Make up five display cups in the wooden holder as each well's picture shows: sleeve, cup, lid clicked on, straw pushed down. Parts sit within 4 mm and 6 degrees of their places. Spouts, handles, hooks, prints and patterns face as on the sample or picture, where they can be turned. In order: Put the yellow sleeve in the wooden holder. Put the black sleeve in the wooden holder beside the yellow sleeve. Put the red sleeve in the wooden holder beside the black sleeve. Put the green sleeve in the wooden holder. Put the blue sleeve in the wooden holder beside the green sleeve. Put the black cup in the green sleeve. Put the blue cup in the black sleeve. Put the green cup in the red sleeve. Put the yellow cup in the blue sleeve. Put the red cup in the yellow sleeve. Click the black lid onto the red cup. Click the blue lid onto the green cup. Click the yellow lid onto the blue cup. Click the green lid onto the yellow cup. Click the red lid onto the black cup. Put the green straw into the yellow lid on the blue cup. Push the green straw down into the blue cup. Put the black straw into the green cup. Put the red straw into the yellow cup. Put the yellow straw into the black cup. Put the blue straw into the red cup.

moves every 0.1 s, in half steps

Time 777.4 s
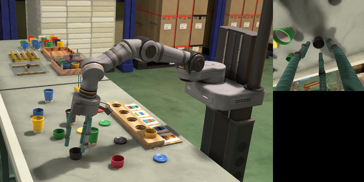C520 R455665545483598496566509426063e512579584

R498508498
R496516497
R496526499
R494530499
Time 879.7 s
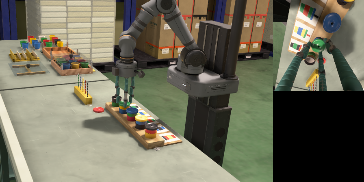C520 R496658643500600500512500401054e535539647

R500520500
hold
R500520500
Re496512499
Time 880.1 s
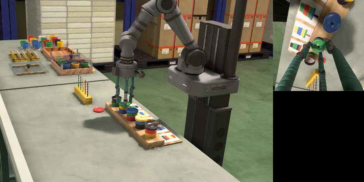C520 R496658643499600500512500401054e534540646

hold
hold
R500510500
R500502500498500498514
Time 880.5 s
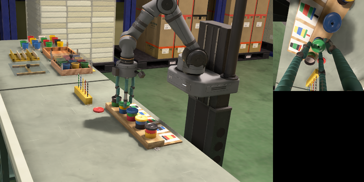C520 R496658643499600500512500401054e535540646

R500500500
R500500500500500500500
hold
hold
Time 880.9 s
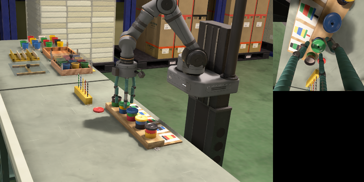C520 R496658643500600500512500401069e535540647

hold
R500486500
R495472503500498500500
R471468515500488500500
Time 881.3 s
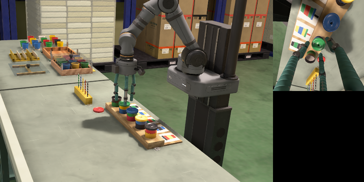C520 R495654643500600500514500401069e537539647

R444472530500476500500
R423482541500468498500
R414494545500466498500
R412508547500464500500
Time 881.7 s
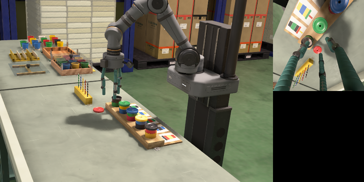C520 R478651652501600500537500407069e526540651

R417524544500464502500
R430550536500464502500
R448572527500466502500
R469570515500472502500
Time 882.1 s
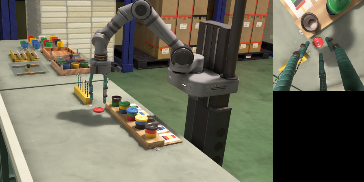C520 R465663660501600500560500420069e510549657

R487556506500478502500
R498538502499488504500
R500522500500496502500
hold
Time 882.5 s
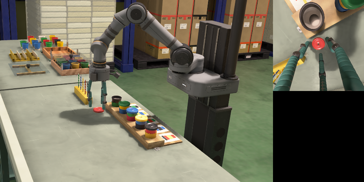C520 R464670660500600500566500425069e505554658

R500502500
hold
hold
hold
hold
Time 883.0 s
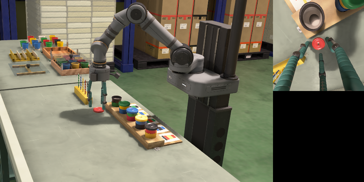C520 R464670660500600500566500425069e505554658

R500512498
R500524498
R500524500e494520499
R498518502
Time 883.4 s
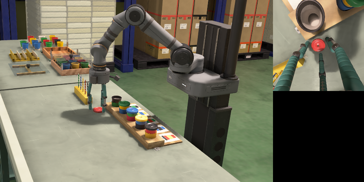C520 R464674660500600500566500425069e503557658

R500510500500498502500
hold
R502500500500500500500
R500500500500500500477
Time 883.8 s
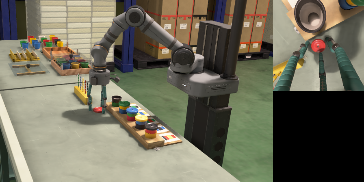C520 R464675660500600500566500425069e503558658

R500500500
hold
hold
hold
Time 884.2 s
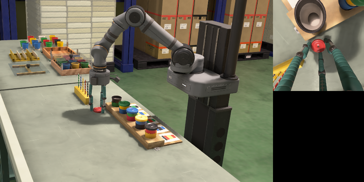C520 R464675660500600500567500425055e503558658

hold
hold
hold
hold
hold
